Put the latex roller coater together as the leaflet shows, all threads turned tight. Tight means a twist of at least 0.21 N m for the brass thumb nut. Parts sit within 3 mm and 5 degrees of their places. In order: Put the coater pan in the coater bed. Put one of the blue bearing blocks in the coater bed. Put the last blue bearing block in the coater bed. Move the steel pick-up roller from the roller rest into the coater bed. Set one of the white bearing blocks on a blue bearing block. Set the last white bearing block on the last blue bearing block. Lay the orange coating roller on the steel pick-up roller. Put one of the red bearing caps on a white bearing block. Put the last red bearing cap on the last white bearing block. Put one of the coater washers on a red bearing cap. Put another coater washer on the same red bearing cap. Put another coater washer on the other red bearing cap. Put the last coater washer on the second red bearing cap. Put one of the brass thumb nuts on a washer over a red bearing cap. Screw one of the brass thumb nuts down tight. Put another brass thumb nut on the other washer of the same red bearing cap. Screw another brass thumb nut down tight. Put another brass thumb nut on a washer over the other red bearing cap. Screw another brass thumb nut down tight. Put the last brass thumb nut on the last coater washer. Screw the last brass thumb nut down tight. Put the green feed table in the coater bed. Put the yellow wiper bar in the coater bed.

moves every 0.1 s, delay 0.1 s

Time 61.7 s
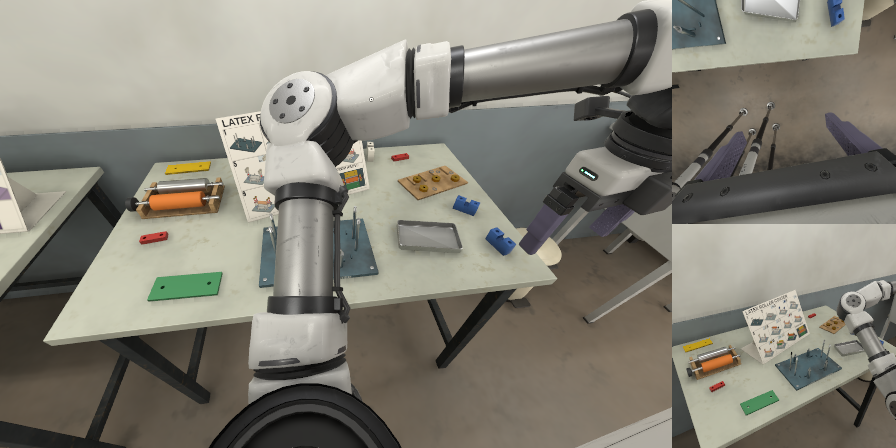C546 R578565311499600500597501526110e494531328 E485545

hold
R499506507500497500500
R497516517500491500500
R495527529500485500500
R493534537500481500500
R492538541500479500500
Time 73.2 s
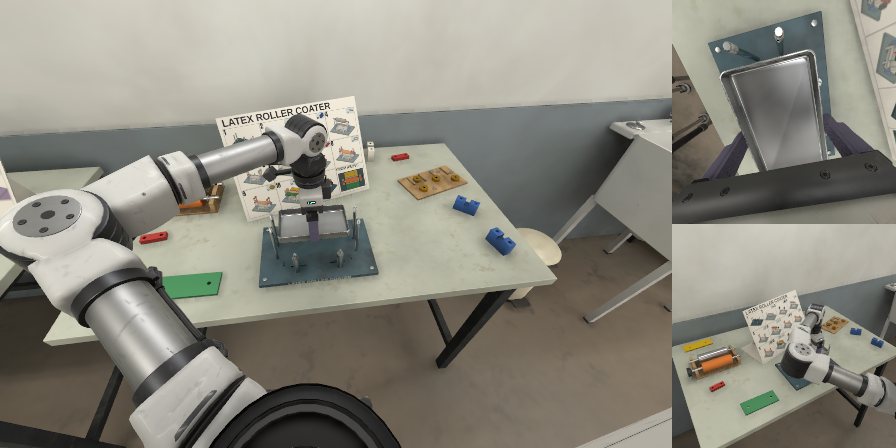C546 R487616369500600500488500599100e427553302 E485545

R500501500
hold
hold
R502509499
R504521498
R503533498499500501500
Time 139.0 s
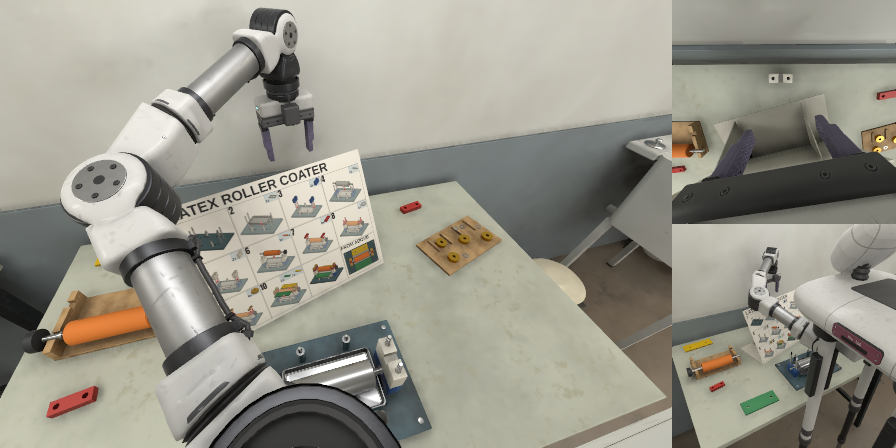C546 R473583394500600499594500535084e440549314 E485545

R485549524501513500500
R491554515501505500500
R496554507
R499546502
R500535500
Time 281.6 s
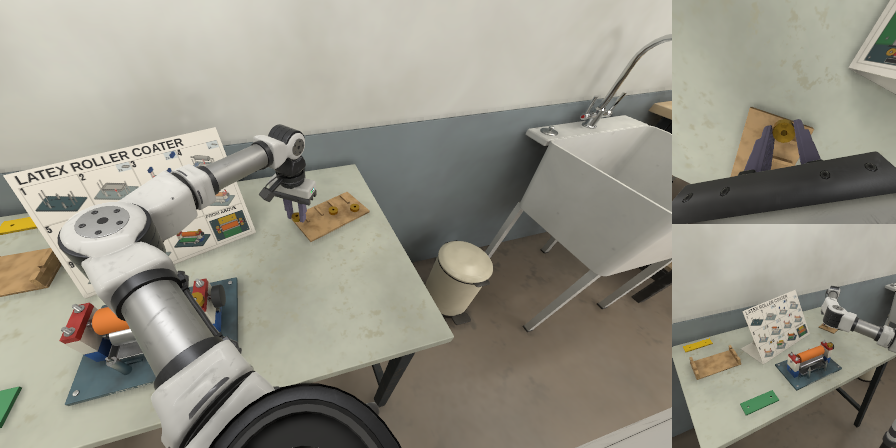C546 R472626384500600501403499523028e428561306 E485545

R479486467500459499500
R479486467499459500500
R479486467499458500500
R479485467499459500500
R479485466500459500500
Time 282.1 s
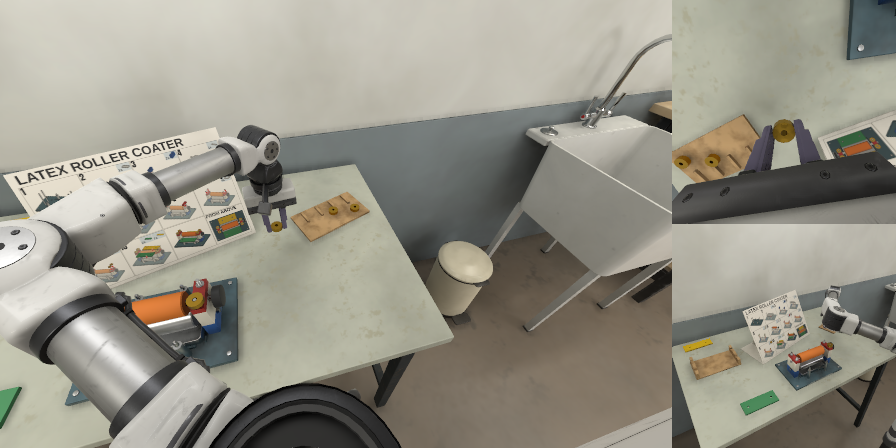C546 R461619367499600500412500453028e418553289 E485545

R479485466500459500500
R479486466500458499500
R479486467500458499500
R479486467499459499500e490497462
R478486467499459500500e491500462
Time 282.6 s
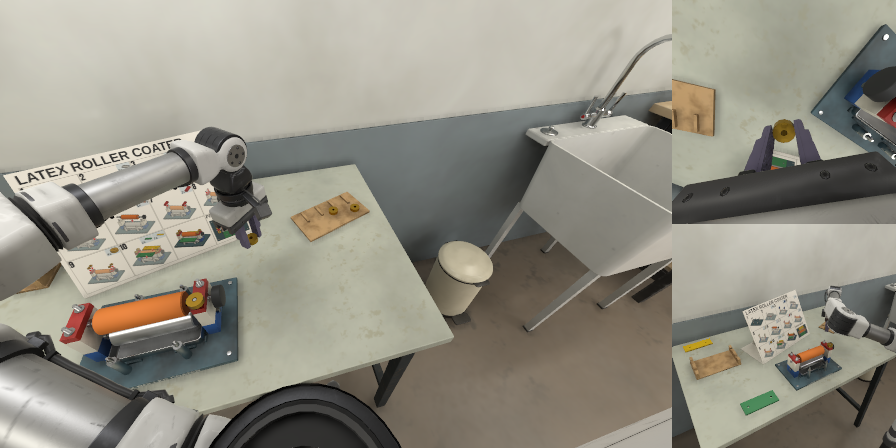C545 R451612350499600500466500406028e413545269 E485545

R478486466499459500500e493499461
R479485466500459500500e494501460
R479485466500459500500e497499460
R478486467500459499500
R479486467499460499500
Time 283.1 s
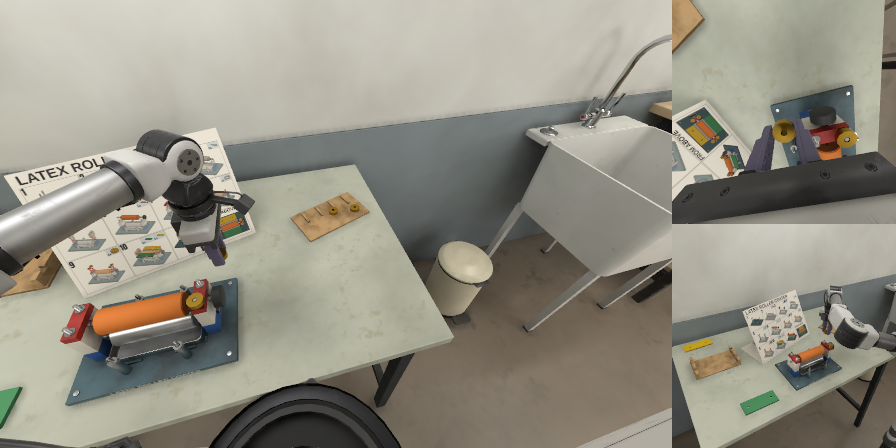C546 R440605333500600500537500407028e411544248 E485545

R483488471499465500500
R486491477499472500500
R491498487500483500500
R497504495
R500507500
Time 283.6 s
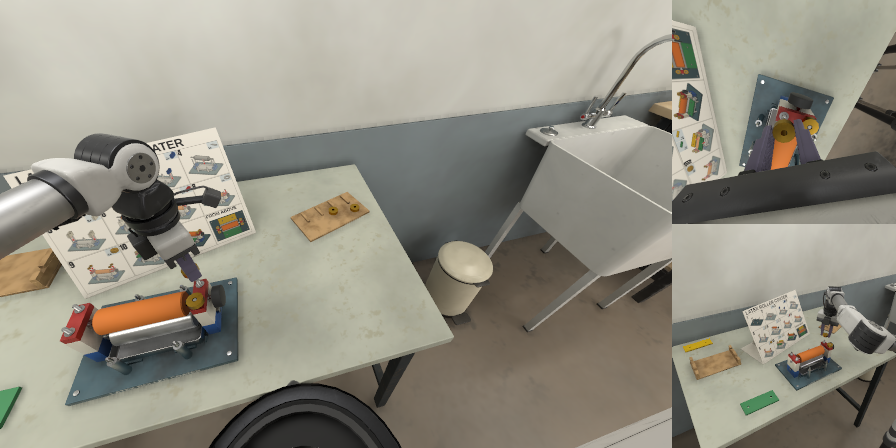C545 R434602323500600499571500429028e414539236 E485545

R500507501
R500505501
R500503500
hold
hold
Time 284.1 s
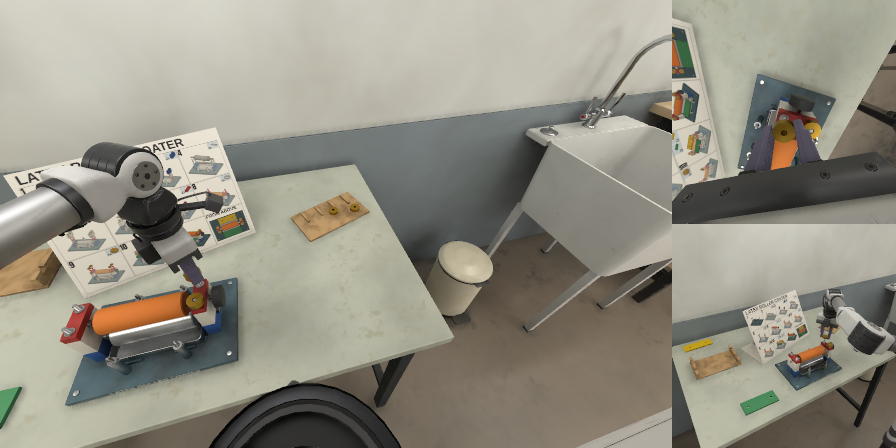C546 R434604323500600499571500429028e414540236 E485545

R500500500
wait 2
R500501500
R500503501
R500506501
R500506500
R500506500
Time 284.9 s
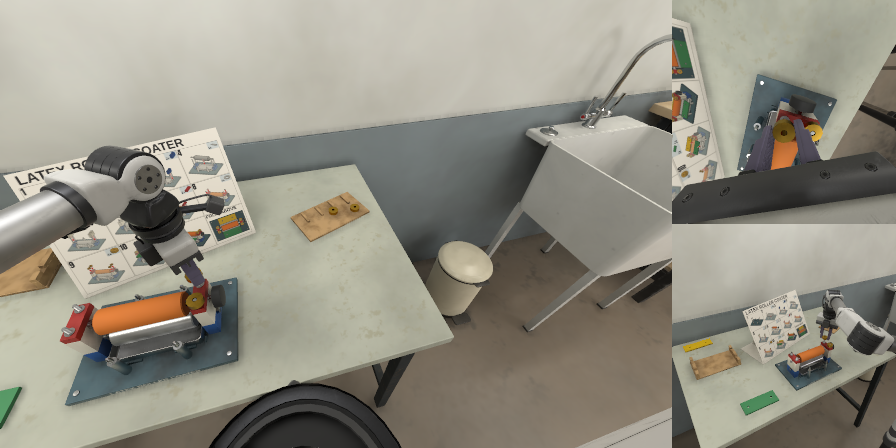C546 R434606324500600499571499429028e413541237 E485545

R500506500
R501506500
R501506500
R500506500
R500505500
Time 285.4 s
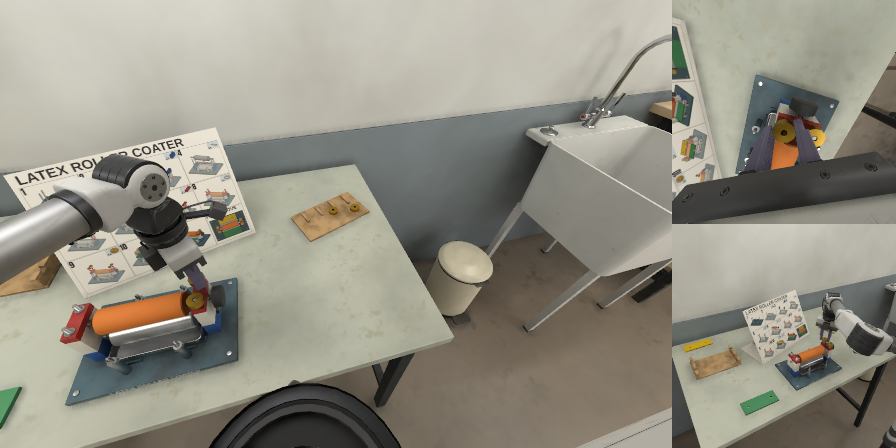C546 R434609324500600499571500429028e413542237 E485545

hold
R500500500
hold
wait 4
R500500499500522501500
R500500499500544501500
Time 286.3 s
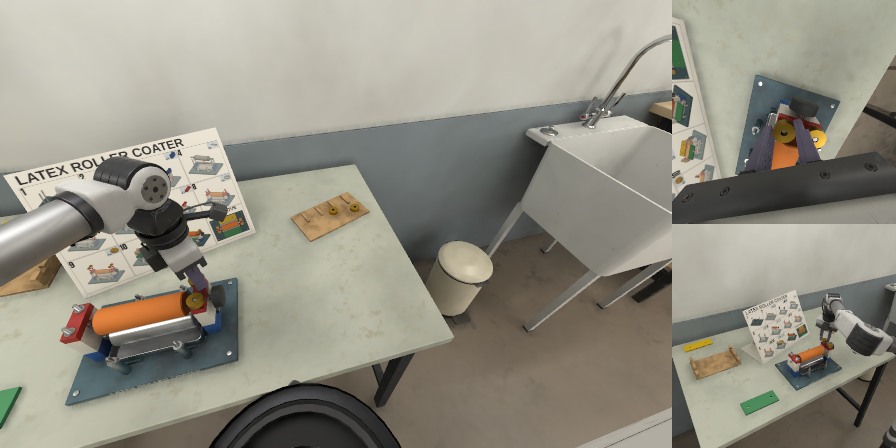C546 R434609324500600499569500428028e413542237 E485545

R500501500499556500500
R500501500499557500500
R500501500500557500500e494521501
R500501500499557500500
R500501500499558500500
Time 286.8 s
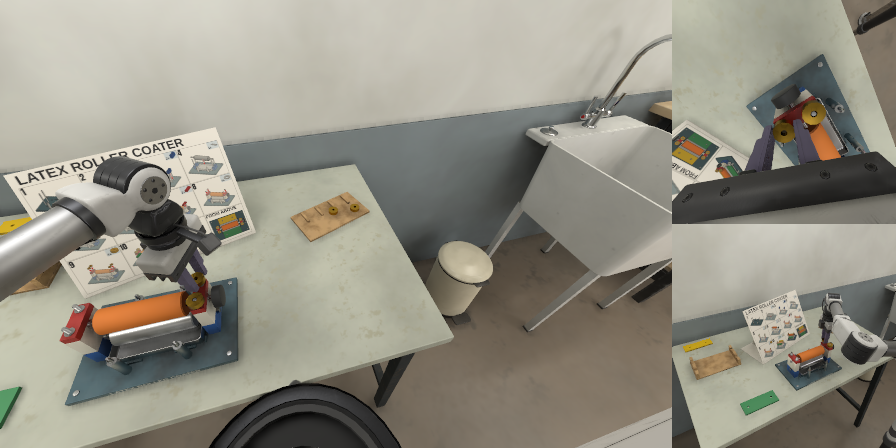C546 R434609324500600499470499404027e409552237 E485545

R500501500499558500500
R500501500499557500500
R500501500499557500500
R500501500499557501500e496518504
R500501500499558501500
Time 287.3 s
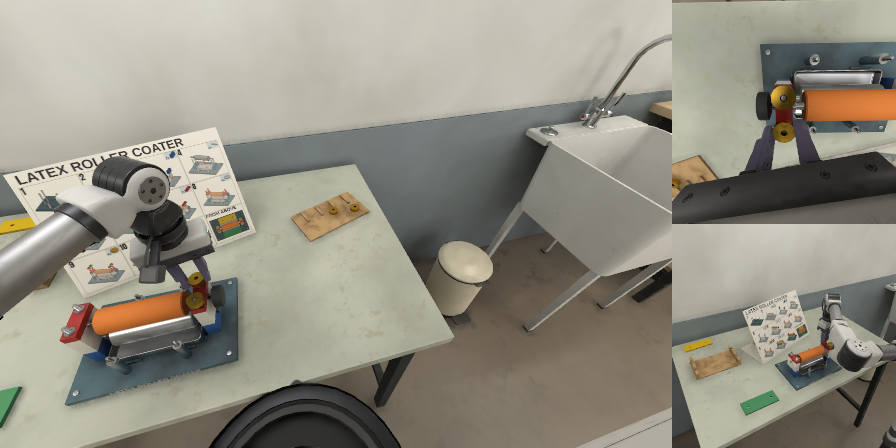C546 R434609324500600500404500474027e408560238 E485545

R500501500499558501500
R501501500499557500500
R501501500499557500500e500497499
R501501500500557500500e501494499
R501501500499558500500
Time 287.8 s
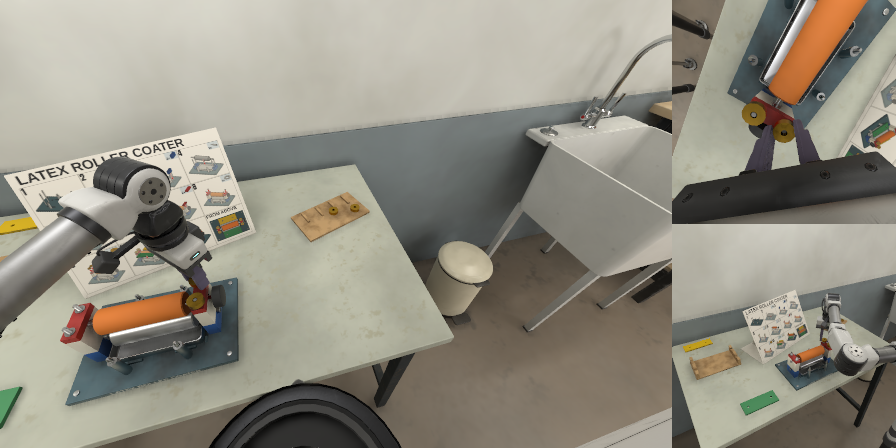C545 R434609324500600500426500567027e407563239 E485545

R501501500499558501500
R501501500500558500500e501496501
R501501500500557500500
R501501500500557500500
R501501500499557500500
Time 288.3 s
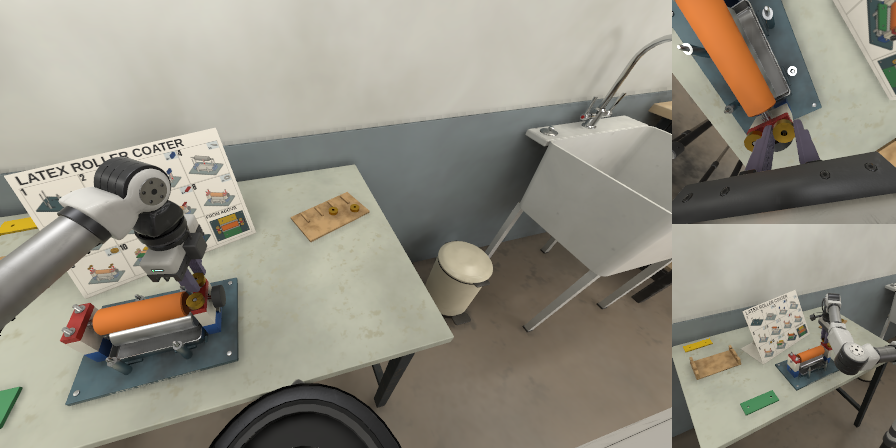C546 R434609324500600500516500599027e407564239 E485545

R501501500499558500500e501493500
R501501499499558500500
R501501499499557500500
R501501499499557500510
R501501499499558500506
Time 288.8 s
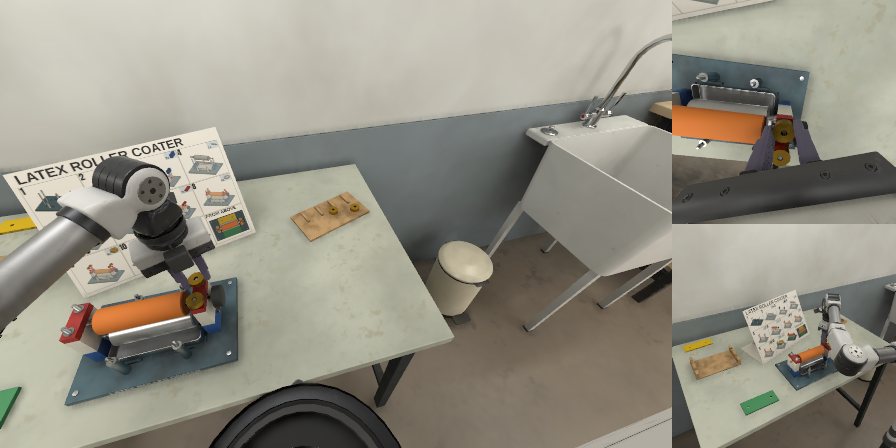C546 R434609324500600500592500540027e407565239 E485545

R501501499499550501500
R501501499499512501500
R500500500500470500500
R500500500500446500500e501485496
R500500500500440500500
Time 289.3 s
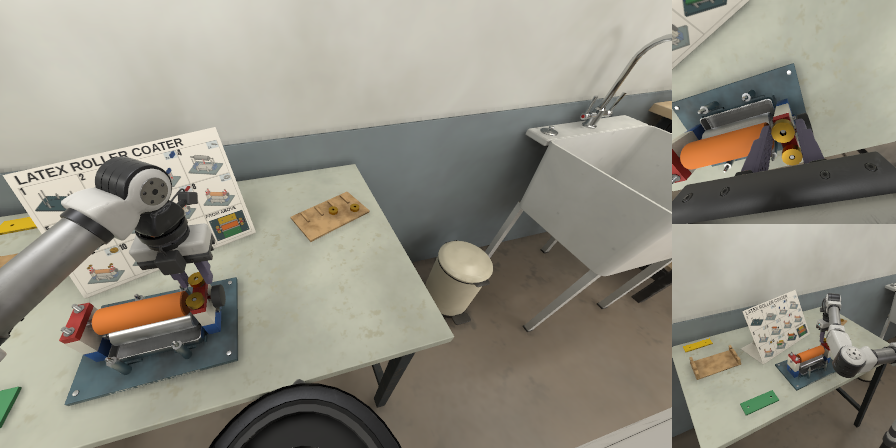C546 R434610324500600499592501539033e407565240 E485545

R500500500500440500500
R499500500501440500500
R499499500501440500500
R500499500501440500500
R500500500500441500500
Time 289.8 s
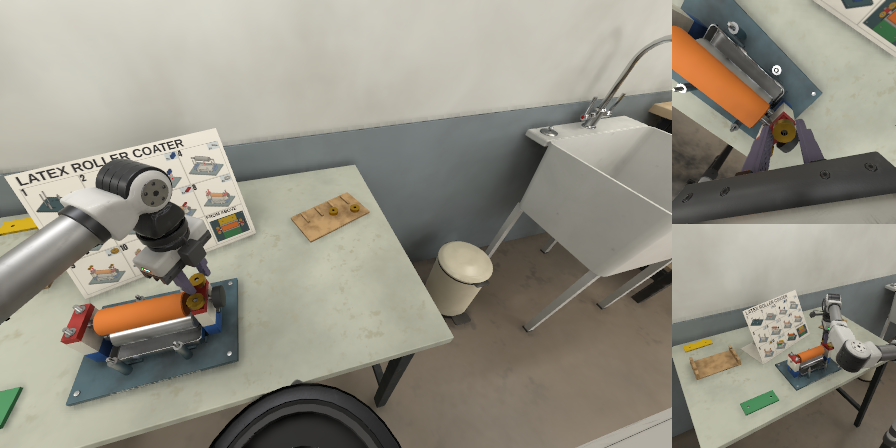C546 R434610324499600500513501599033e408558238 E485545

R500500500500441500500
R500500500501440500500
R500500500501440500500
R500500500501440500500e506480498
R500499500501440500500
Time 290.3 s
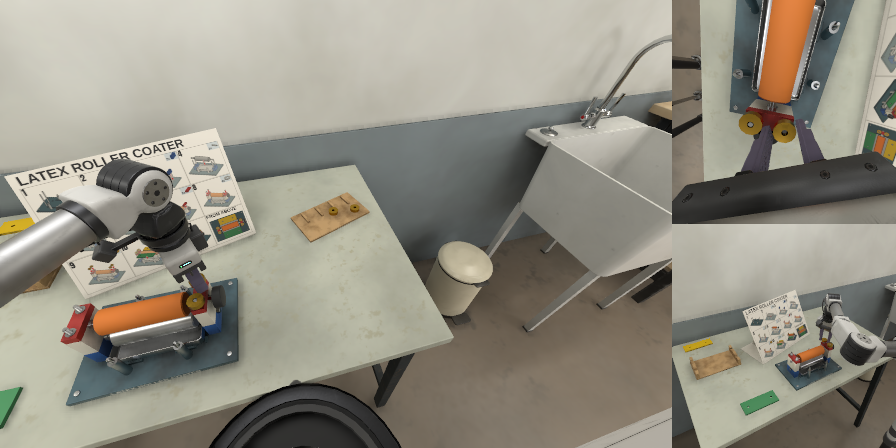C546 R434610324499600499421500561033e410549237 E485545

R500499500501440500500
R500500500501441499500e501498498
R499500500501441499500
R499500500500440500500e499502500
R500499500500440500500e500500501
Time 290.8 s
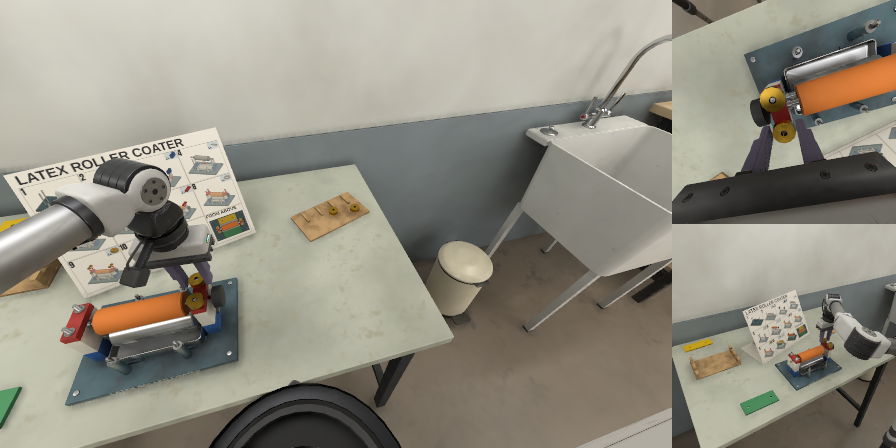C546 R434610323500600499408499462033e412545237 E485545

R501500500500440500500e500500501
R500500500500440500500e499503500
R500500500500441500500
R500500500501441500500e500500500
R500500500501440500500e500501499
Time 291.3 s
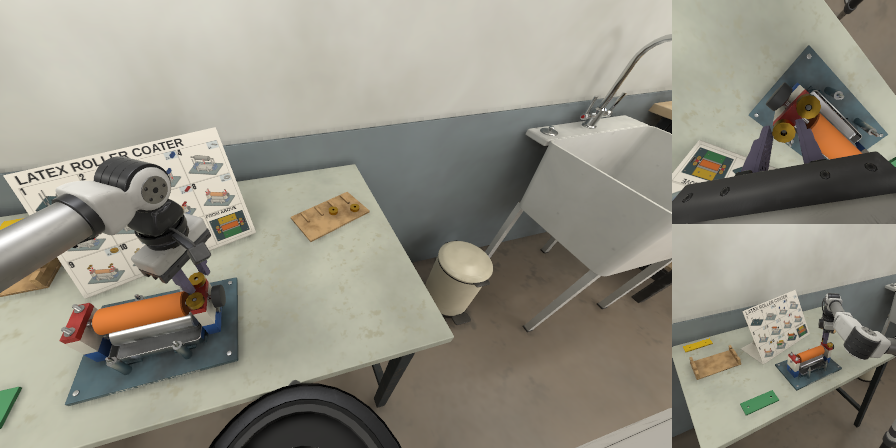C546 R434609323500600499476499403033e412545237 E485545

R500500500501440500500
R500500500500440500485e500500501
R500500500500440500500e500499501
R500501500500444500500
R499500500500464500500
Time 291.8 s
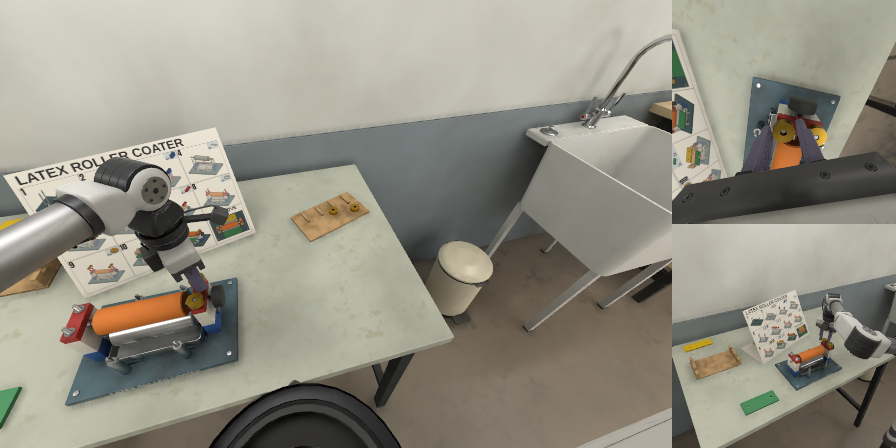C546 R434610323499600499578500437033e412543237 E485545

R500499500500485500500
hold
hold
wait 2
R500500500500523500500
R500500500500546500500e493519500
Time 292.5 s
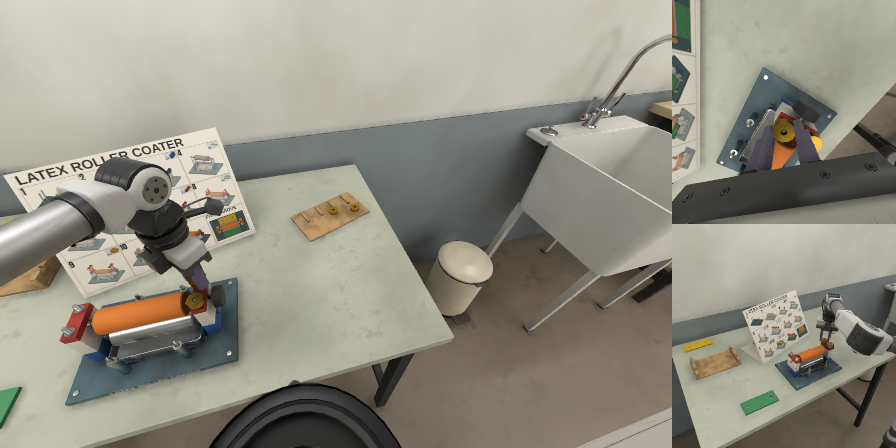C546 R434610323499600499585500447027e413542237 E485545

R500500500500559500500
R501500500500560500500
R501500500499560500500
R501500500499560500500e495519503
R501500499499560500500
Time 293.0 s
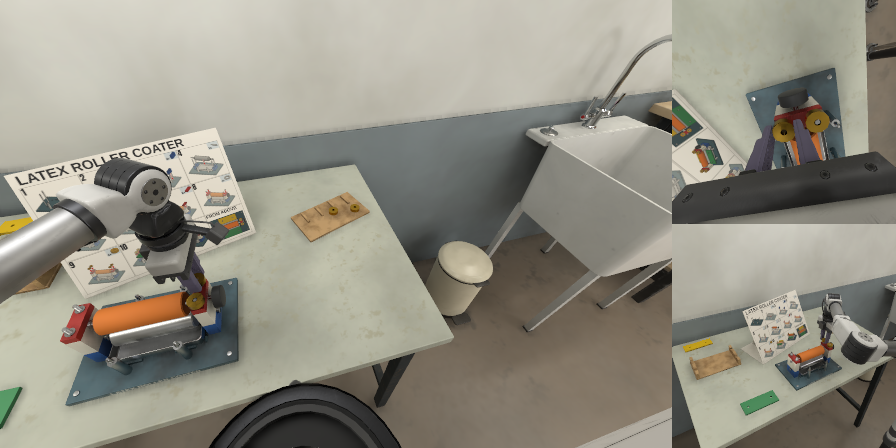C546 R434610324499600500499500400027e409553237 E485545

R501500499499560500500
R501500499499560500500
R501500499499560500500
R501500499498560500500e496518504
R501500499498560500500
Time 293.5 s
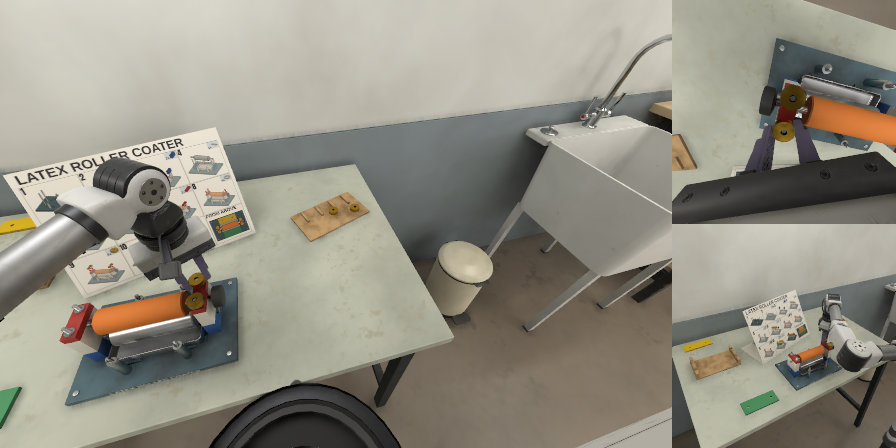C546 R434610324500600500413500451027e408561238 E485545

R500500499499560501500
R500500499499560501500e500500501
R500500498499560501500e501493499
R500500498499559501500
R500500499499559501500
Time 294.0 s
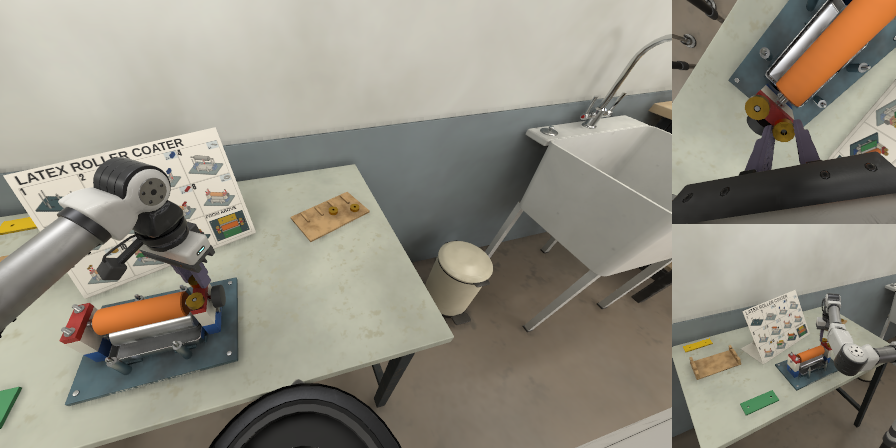C546 R434610324500600500414500551027e407564239 E485545

R500500499499560501500e500500502
R500500499499560501500e501492500
R499500499499560501500
R499500499499560501500
R499500499500560501500e501496499
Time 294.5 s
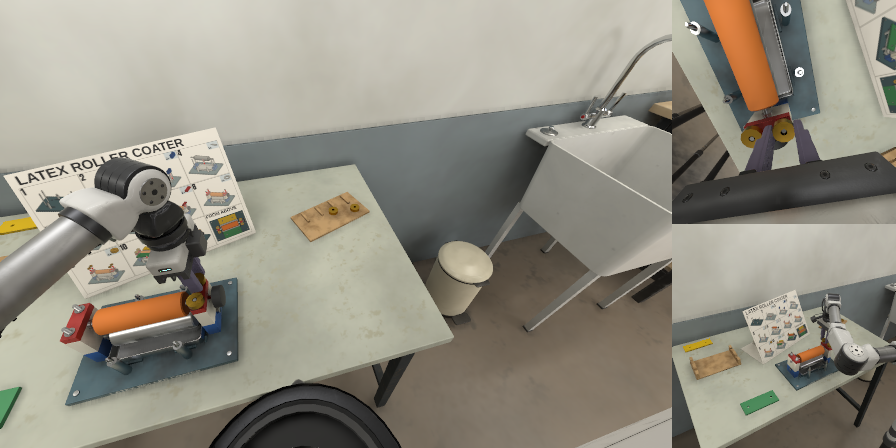C546 R434610324500600499500501600027e407565239 E485545

R499500499500560500500
R499500499499560501500e500499500
R500500500499560501500
R500500500499560500510e500495499
R500500500499560500506e501492500
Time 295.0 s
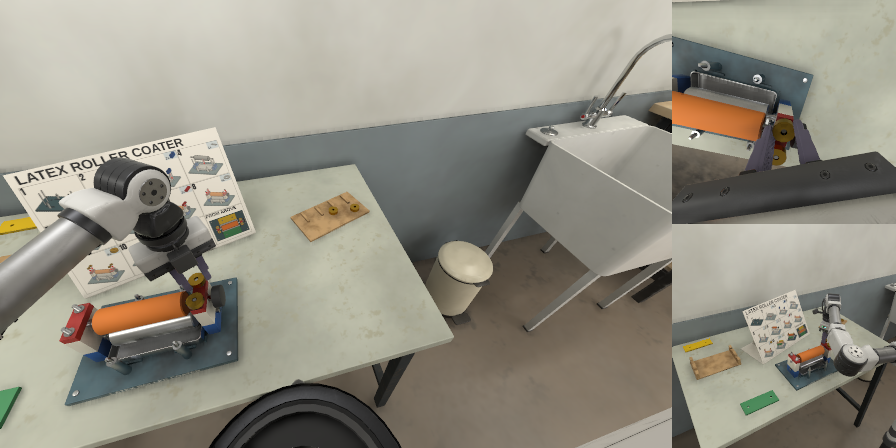C546 R434610324500600500587500550027e407565239 E485545

R500500500500552501500
R500500500500513501500
R500500500500471500500
R500500500500446500500
R500500500500441500500
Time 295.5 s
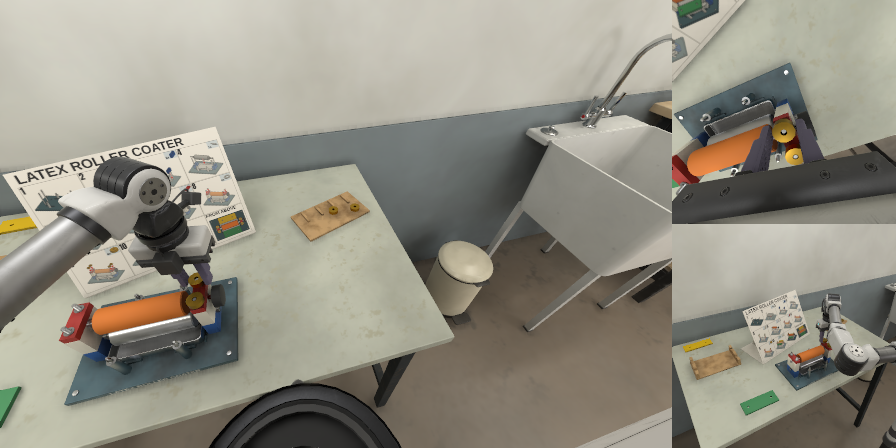C546 R434609324500600500596500528033e407561238 E485545

R500500500500440500500
R500500500500440500500
R500500500500440500500
R500500500501440500500
R500499500501440500500
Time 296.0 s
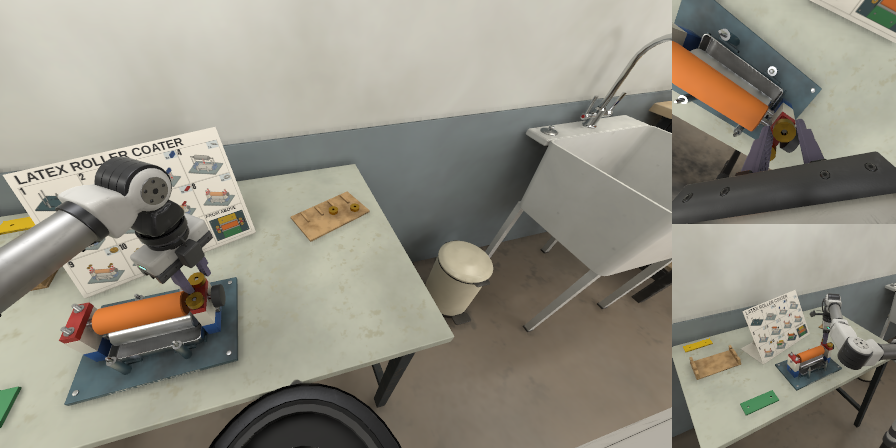C546 R434610323499600499534501594033e409555238 E485545

R500499500501441500500
R500500500500441500500
R500500500501440500500
R500500500501440500500e503489498
R500500500501440500500e501496499
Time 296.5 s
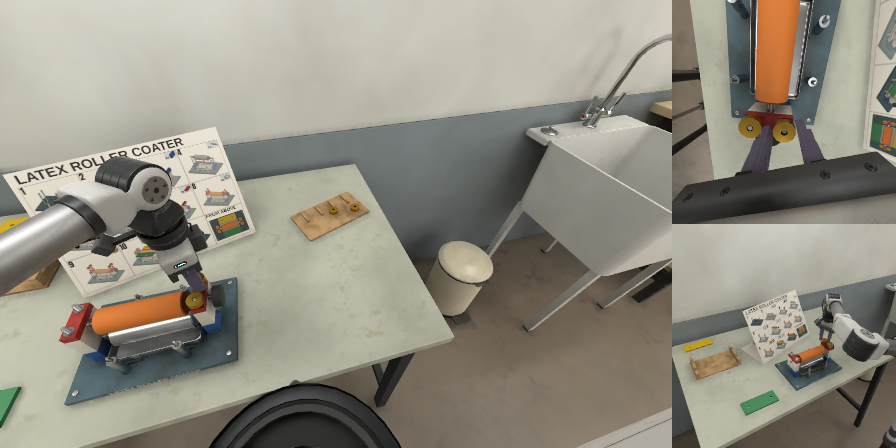C546 R434609323499600499428500569033e412545237 E485545

R500500501501440500500e500498500
R500500500501440500500e499503500
R500499500500441500500
R500500500500441499500e499503500
R500500500501440500500e500501500
